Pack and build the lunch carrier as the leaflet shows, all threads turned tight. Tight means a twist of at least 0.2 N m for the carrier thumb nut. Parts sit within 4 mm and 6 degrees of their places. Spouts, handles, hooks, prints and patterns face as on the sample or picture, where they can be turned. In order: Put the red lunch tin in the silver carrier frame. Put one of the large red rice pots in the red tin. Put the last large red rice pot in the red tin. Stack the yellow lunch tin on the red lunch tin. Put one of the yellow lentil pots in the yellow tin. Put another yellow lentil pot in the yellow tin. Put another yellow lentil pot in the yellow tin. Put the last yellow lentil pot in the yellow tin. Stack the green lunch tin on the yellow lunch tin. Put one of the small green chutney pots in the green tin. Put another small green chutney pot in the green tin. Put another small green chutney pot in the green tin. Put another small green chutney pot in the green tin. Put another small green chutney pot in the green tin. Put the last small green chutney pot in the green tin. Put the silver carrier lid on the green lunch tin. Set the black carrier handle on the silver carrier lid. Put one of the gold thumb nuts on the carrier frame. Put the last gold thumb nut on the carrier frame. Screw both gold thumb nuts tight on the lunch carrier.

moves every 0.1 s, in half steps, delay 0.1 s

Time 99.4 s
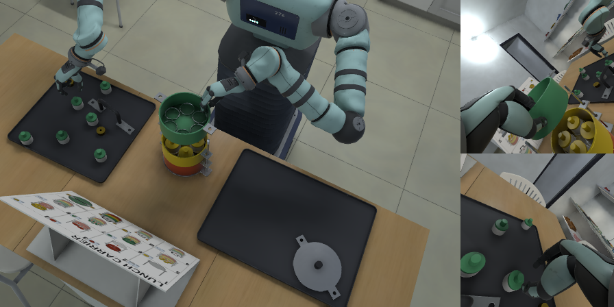C560 R398762453500600500408500461017t513519605i513560606m506537562e422691533 L501729418460589480577545545000t515463602i518454604m504453604e598731410

L504540502t503477487
L502528502
L502512502
hold
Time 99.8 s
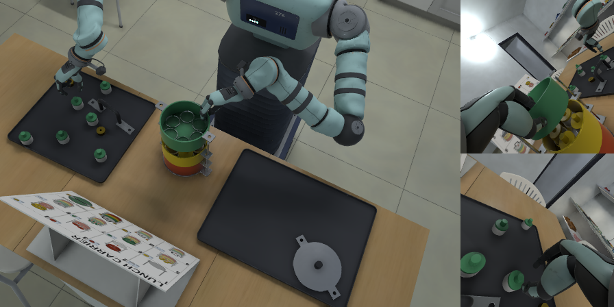C560 R398762453500600500408500461017t513519605i513560606m506537562e422691533 L501738418460589480577545545000t514463602i518454604m504453604e601738413

L504496502
hold
hold
L504500500500502502500
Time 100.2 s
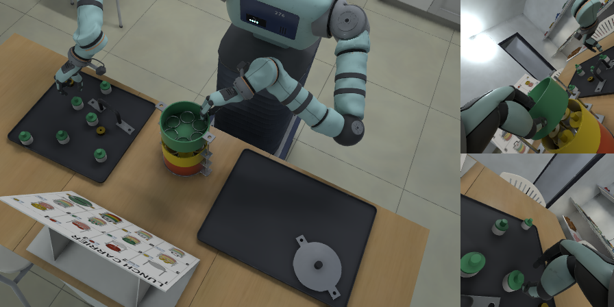C560 R398762453500600500408500461017t513519605i513560606m506537562e422691533 L501738418460589480577545545000t514463602i518454604m504453604e601739413

L504506500500506502500
L504510500
L504512500
L502512502
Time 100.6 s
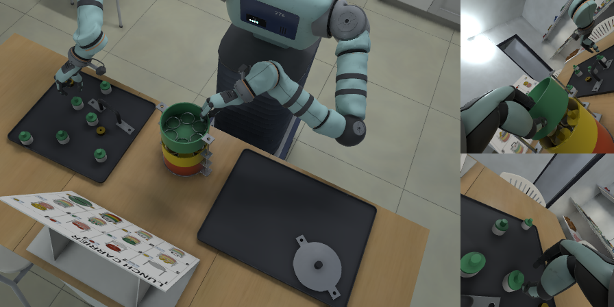C560 R398762453500600500408500461017t513519605i513560606m506537562e422691533 L501740418459589481578545543000t514463602i518454604m504453604e603740413

L502508502
L504504502
hold
hold
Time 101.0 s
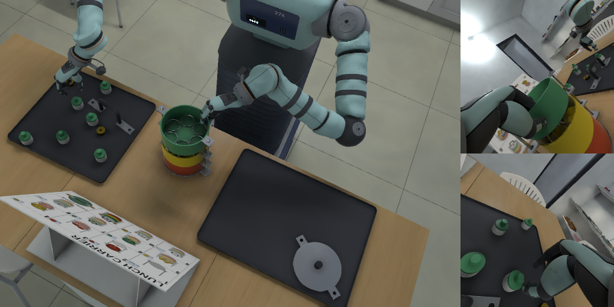C560 R398762453500600500408500461017t513519605i513560606m506537562e422691533 L501743418459589481578545543000t514463602i518454604m504453604e603742414

L502494500
L502496500
L502506500
L502516502500500500500
L502518502t502477488
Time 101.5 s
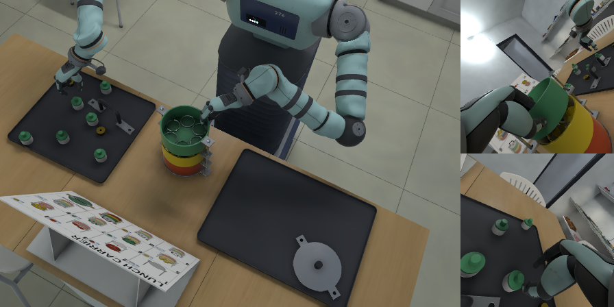C560 R398762453500600500408500461017t513519605i513560606m506537562e422691533 L501744418459589481578545543000t514463602i518454604m504453604e604742414

L502514502500500500500t501482492i499514493m500507497
L504508500t500494498i500505498m500502499
L504502500t501500500i500499500m500499500
Lt501501500
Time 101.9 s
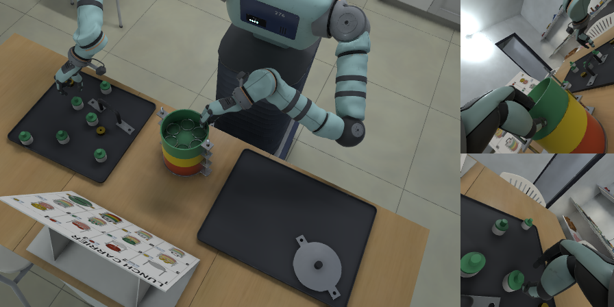C560 R398762453500600500408500461017t513519605i513560606m506537562e422691533 L501748418460590481579544543000t514464602i517454604m503452604e604744416

Lt500502500i500499500m500499500
Lt500503500i500499500m500498500
Lt500507500i500496500m500495500
Lt499510501i500494500m500494500
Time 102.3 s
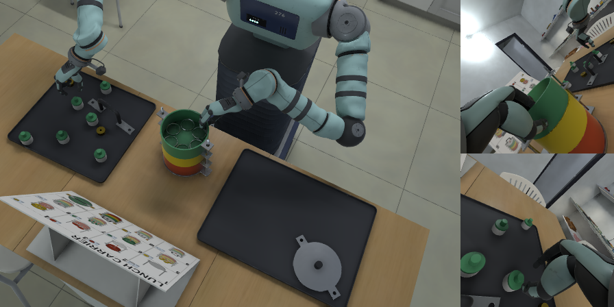C560 R398762453500600500408500461017t513519605i513560606m506537562e422691533 L501748418460590481578544543003t514466602i518451605m503450604e604745416

Lt499509502m500497501
R502498500 L502492502m500498501
R504504498e500500484 L502482502i500499501
R504514498t500503500i500497500e500498480 L504464498
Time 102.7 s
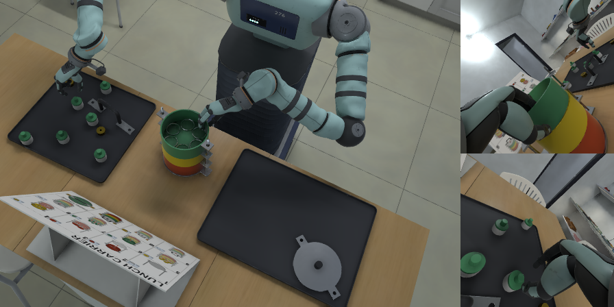C560 R398763453500600500408500461017t513519605i513560606m506537562e422691533 L501747418460590481578544543018t513476604i518445605m503445605e604745416

R504524498t501506499i501494499e498506478 L511442491
R504528498502498502500t500502500i500497500e496516481 L520432482
R502522498t500505500i500494500 L534436467
R502512500500500500500 L545450453502498498500t499504500i500496500m500496500
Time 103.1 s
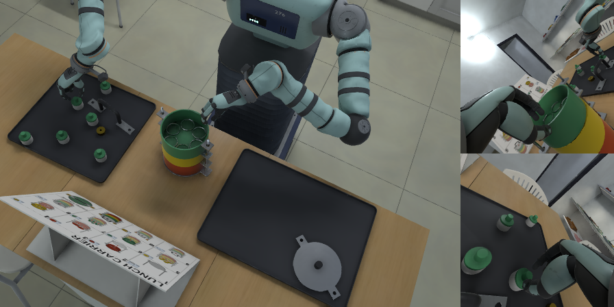C560 R399769453500600501408500460012t513522604i513556605m506537562e421692530 L504735415460590481578544543019t513476604i518445606m503445605e605737413

Rt500504500i500494500 L553474441507490493500t499506500i500494500m500494500
Rt500505500i501494500 L557496434509484487500m500495500
Rt500505500i501494500 L562510428509484487500t500503500
Rt500501500 L566518427507486491500
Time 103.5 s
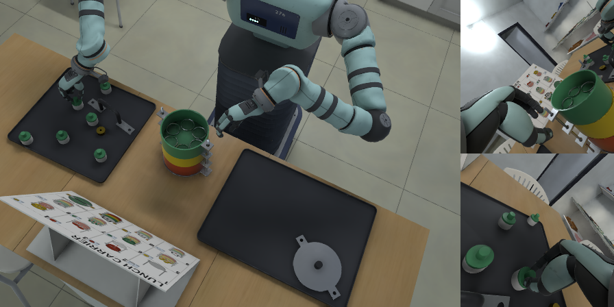C560 R399770452500600500408500460005t513526605i513550606m506537562e421693530 L516732401467593483577537551029t512481604i518440606m503440605e615729411

Rt500505499i500494498 L568520425507488493500
R502492502t501509497i502490496m500500497 L568520425507488491500
R502482502t501513495i502488494 L566520425505488490500
R504462500t501513495i502489495 L566520425505488490500
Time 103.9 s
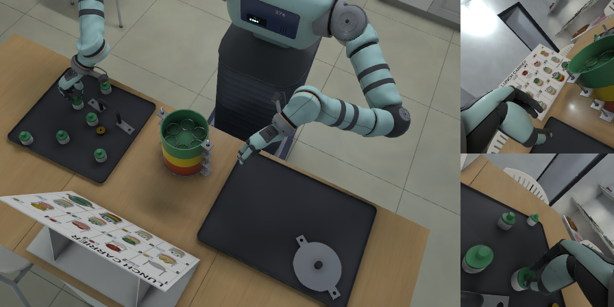C560 R399769453500600501408500460003t513527605i514548606m506537561e421693530 L531737384475596486574529560030t513482604i518439606m503439605e628726413

R510436499t501514495i502487495m500500497 L568520425507488491500
R519416496t501514496i502487496 L568520427507488491500
R531406489m500500497 L566520427505488490500
R546406485500502500500 L566520425505488490500
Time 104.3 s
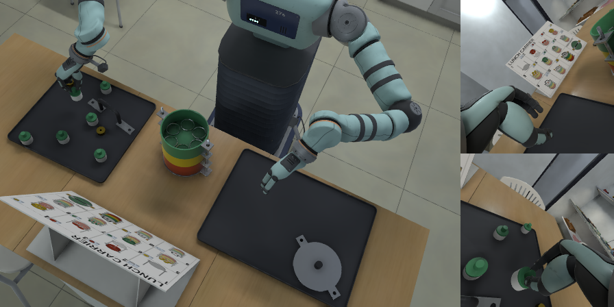C560 R401755452500600500408500460003t513528604i514549606m506537558e422689533 L545742368482598489571520568030t513482604i518439606m503439605e635724416

R561412478500504500500i502486495m500500497 L567522423507488491500
R575424474500506500500 L566522425507488491500
R586438471502510500500 L566520427505488490500
R590448467502512500500m500500498e513470431 L564520426505488490500
